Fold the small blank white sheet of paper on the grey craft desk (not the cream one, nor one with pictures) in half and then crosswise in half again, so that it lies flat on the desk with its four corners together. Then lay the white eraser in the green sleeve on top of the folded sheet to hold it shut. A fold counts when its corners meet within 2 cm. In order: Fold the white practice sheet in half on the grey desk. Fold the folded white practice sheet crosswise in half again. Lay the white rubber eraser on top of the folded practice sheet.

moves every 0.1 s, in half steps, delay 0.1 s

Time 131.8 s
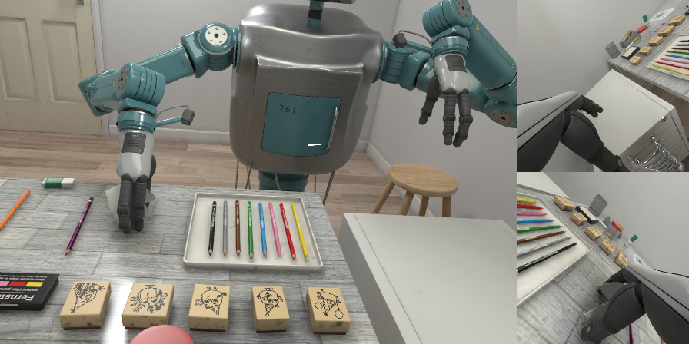C525 R455591394500600497506497400059t515510627i521577629m504592626e413564476 L590554428500600500494500600096t515512623i521394624m504394625e648546465

R499508498497500499500t502522494i500487494m500484497
Rt501509496i500495496m500490498
Rt500510496i500490498m500483499
Rt500502499i500494500m500488500
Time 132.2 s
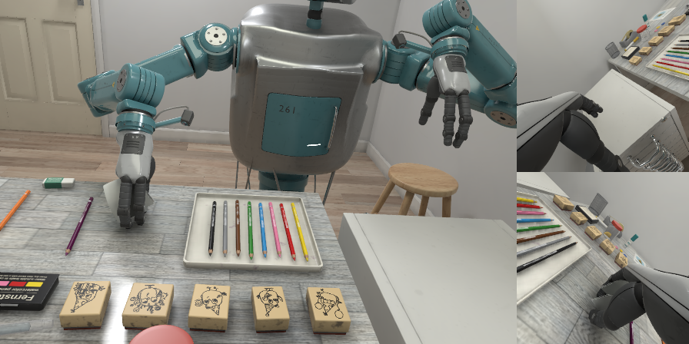C525 R455592394500600497506497400028t516529623i521567624m504577624e413564477 L590554428500600500494500600096t515512623i521394624m504394625e647546465

R500502500500500500500t499499501i500496501m500491501
Rt499496501
hold
Rm500499500
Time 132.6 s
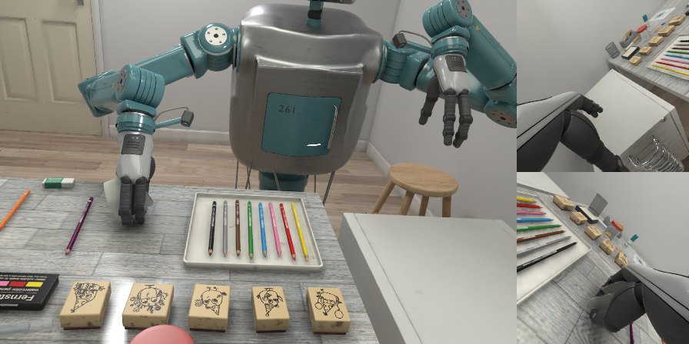C525 R455592394500600497506497400021t515529623i521562625m504566625e413564477 L590554428500600500494500600096t515512623i521394624m504394625e647546465

R500504500
Rt500497501
R500500500t500496501i501501500
Rt499485502i501513502m500512502
R500502500t500469501i501534501m500532501
Rt500463499i500541498m500537500
Rt500464495i500533495m500527498
